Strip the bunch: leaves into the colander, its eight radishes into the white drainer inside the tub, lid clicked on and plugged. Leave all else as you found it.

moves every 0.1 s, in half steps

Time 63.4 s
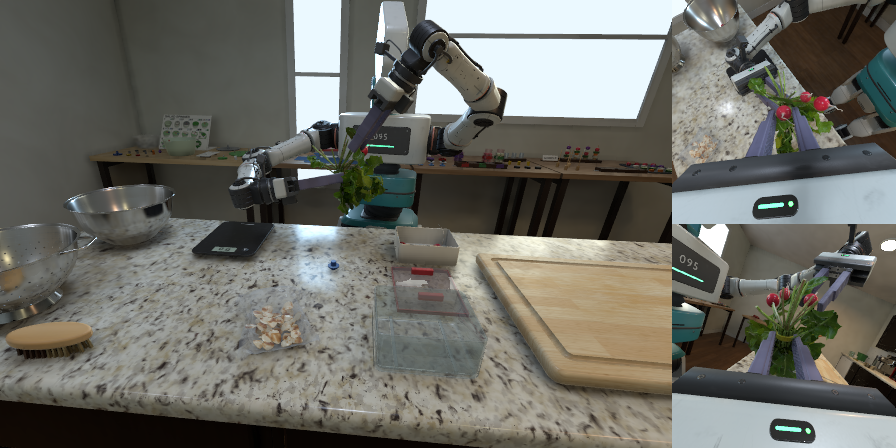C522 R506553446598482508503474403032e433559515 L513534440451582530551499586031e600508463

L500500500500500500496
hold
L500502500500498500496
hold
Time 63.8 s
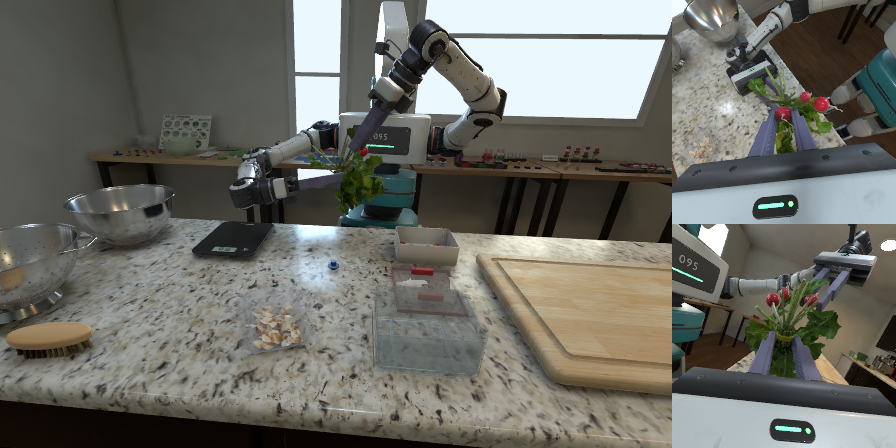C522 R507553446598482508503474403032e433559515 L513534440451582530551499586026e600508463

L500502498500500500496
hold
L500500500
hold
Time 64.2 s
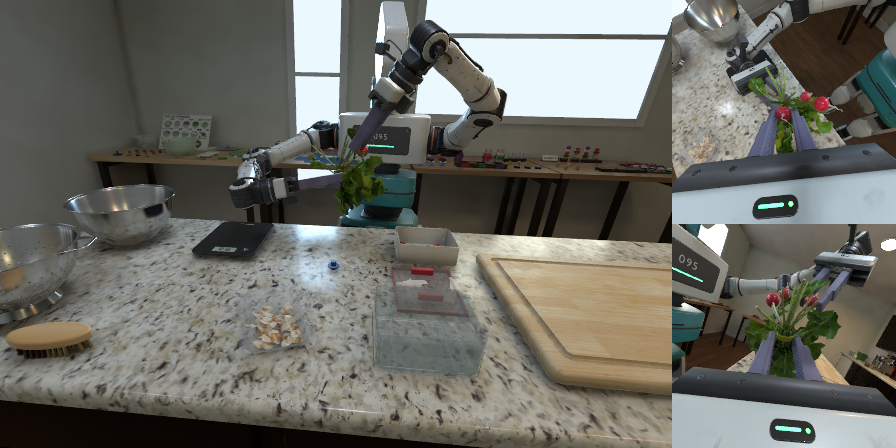C522 R507553446598482507503474403032e433559515 L513534440451582530551499586026e600509463

hold
hold
hold
hold
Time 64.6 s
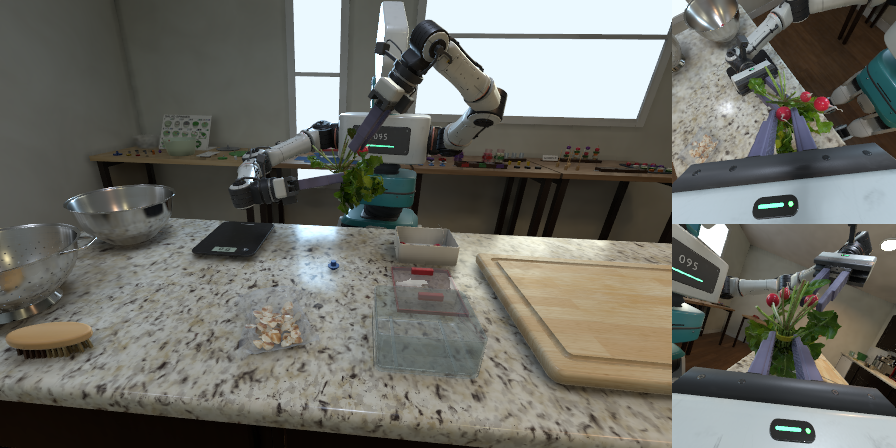C522 R507553446598482508503474403032e433559515 L513534440451582530551499586026e600508463

hold
hold
L507486495
L515476490
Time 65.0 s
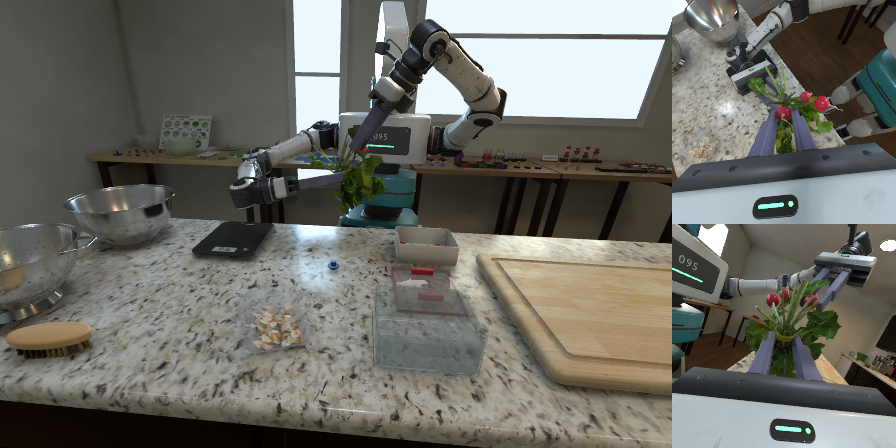C522 R507552446598482507503474403032e433559515 L513533440452582530551499586026e600508463

L532484488499496496500
L550504488497490494500
L567548492498484488500e581508496
L583582496500480484500e597520498
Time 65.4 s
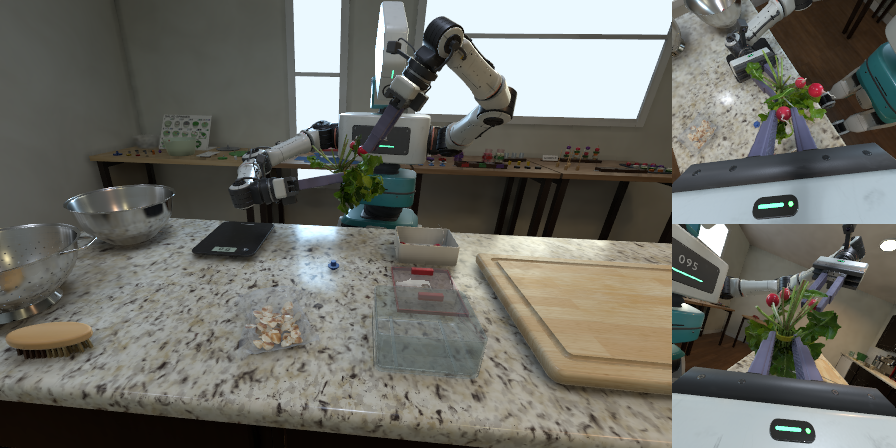C522 R506553446598482507503474403032e433559516 L523536438454585525544498590026e609508463

L589596497500480482500e596528502
L589598497500480482500e590530507
L591598499500478482500e583528513
L591598497499478480500
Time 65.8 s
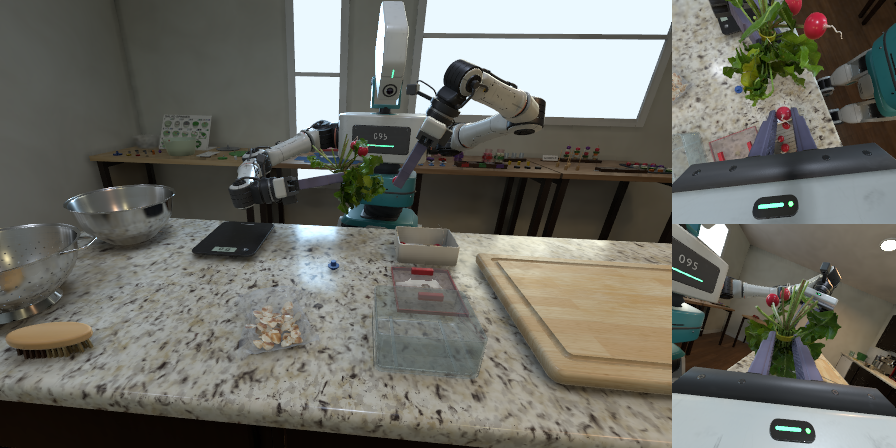C522 R507553446598482507503474403032e433559515 L544558437463591518528493596026e630514464

L587594497499478480500
L579586498498480482500
L561564500500486488500
L540540499499492492500
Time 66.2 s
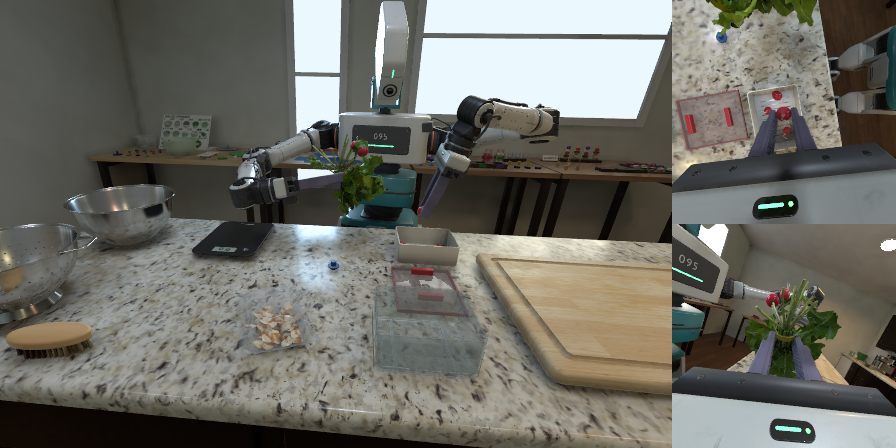C522 R507553446598482507503475403032e433559515 L561576437472595512513491599026e643520468

L520520499
L506506501500498498500
hold
hold
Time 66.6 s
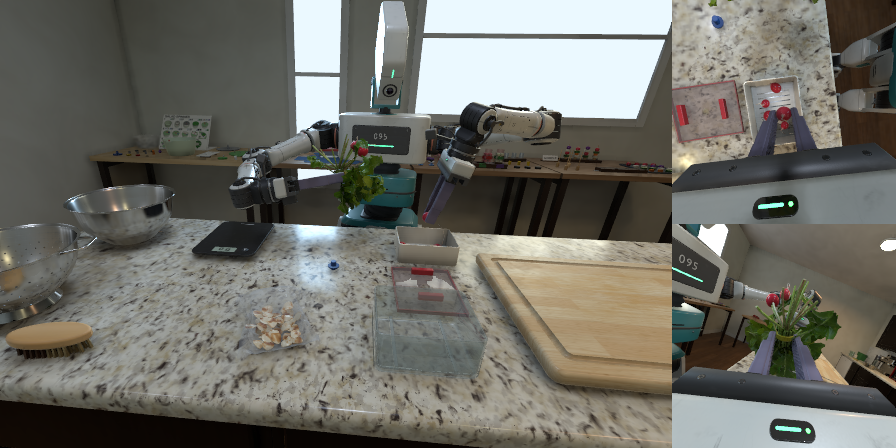C522 R507553446598482507503474403032e433559515 L563579437474596511510491599026e644521469

hold
hold
L496500499500506500500
L494500499500514502500
L492500501502522502500
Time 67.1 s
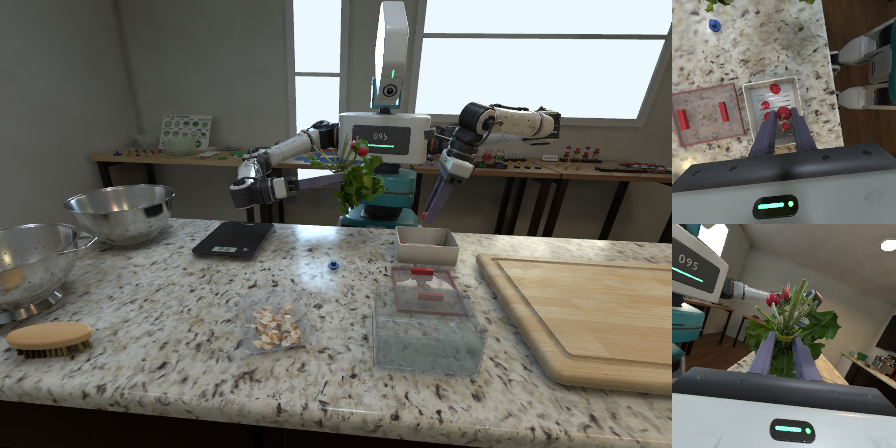C522 R507553446598482507503474403032e433559515 L562579437474596512516492598026e643522468

L490500503501530504500
L488500502501534504500e479500489
L488506502501532504500
L492532503502526502500
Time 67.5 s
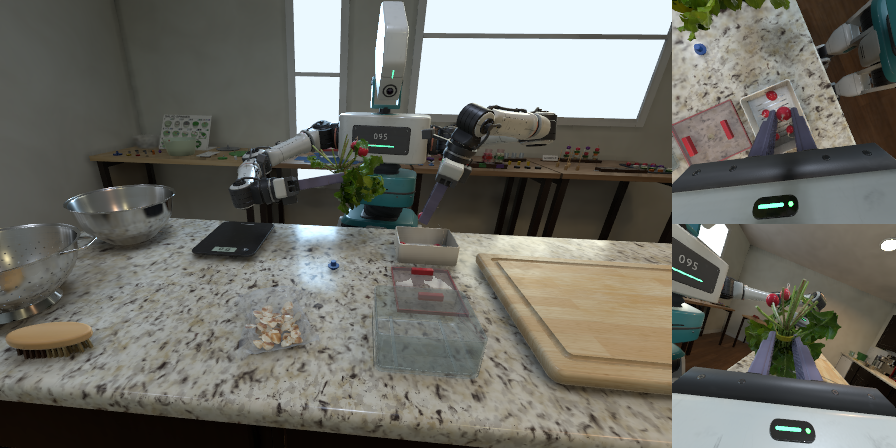C522 R507553446598482507503474403032e433559515 L560579437475595520539491592026e639522466

L496562501500518502500
L498576500500510502500
L498572500500502500510
L500556500500500500508
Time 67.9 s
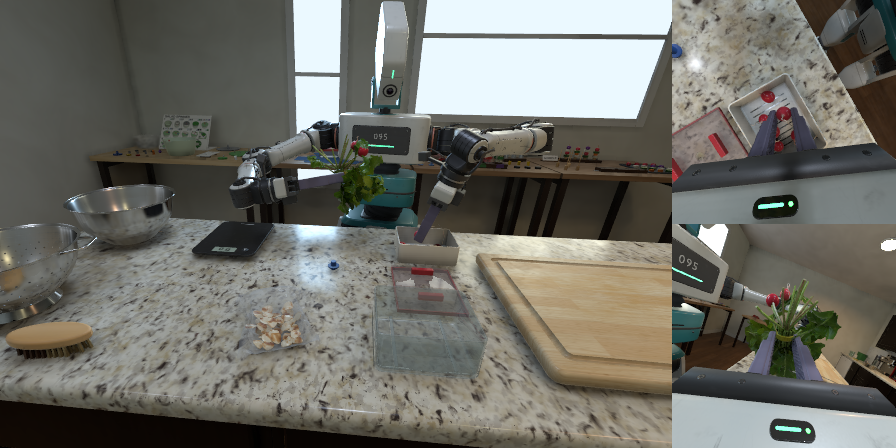C522 R507553446598482507503474403032e433559515 L559594437476594523547491588026e638529464

L500538500e502508500
L500518500
hold
hold
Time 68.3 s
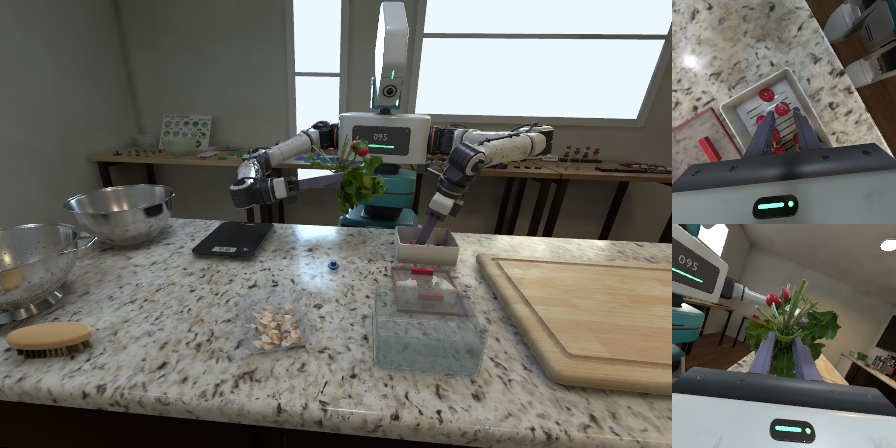C522 R507553446598482507503474403032e433559515 L559600437476594523547491588034e638530464

hold
hold
hold
hold
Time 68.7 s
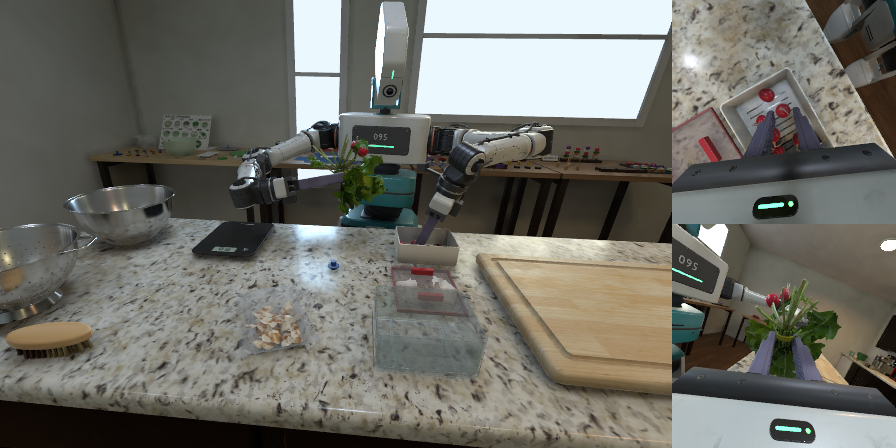C522 R507553446598482507503474403032e433559516 L559599437476594522547491588034e638530464

hold
hold
hold
hold
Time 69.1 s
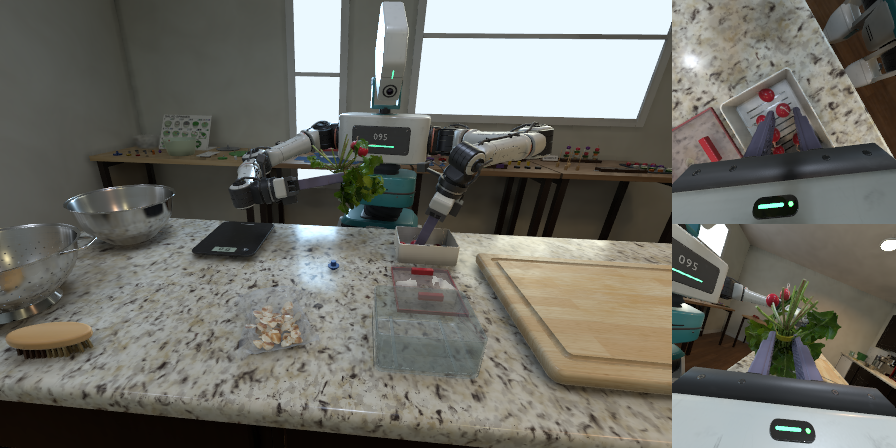C522 R507553446598482507503474403032e433559516 L559599437476594522547491588034e638530464

hold
R500500500504506501500 L500484500
R500500500508512499500 L500464500
R500502500510520497500 L500440500
